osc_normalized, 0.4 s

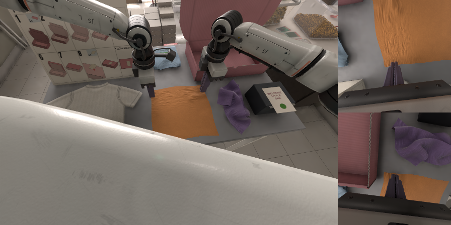R 517 -41 824, 0 -1 -100, -92 -39 0, 1. L 426 175 826, 0 0 -100, -92 -40 0, 1. Base. Head 15 62. Camera 132 17 1264, 45 12 -88, 26 -97 0

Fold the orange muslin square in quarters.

[-0.015, -0.005, 0.047, 0.000, 0.000, 0.000, 1.00, -0.013, -0.004, 0.049, 0.009, 0.017, 0.001, 0.92, 0.000, 0.000, 0.000, 0.000, 0.000]
